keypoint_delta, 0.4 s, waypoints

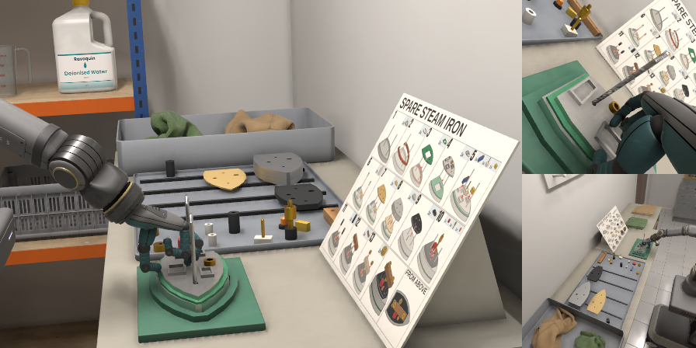R -147 426 1153, 11 99 -3, 97 -10 20, 21, tips 13 16 91, 14 62 92, 5 38 53. Base. Camera 467, -1 24 97, 100 4 0

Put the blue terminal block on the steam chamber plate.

R500500500495501499505500501t500497500i499504500m500499507 B500500500
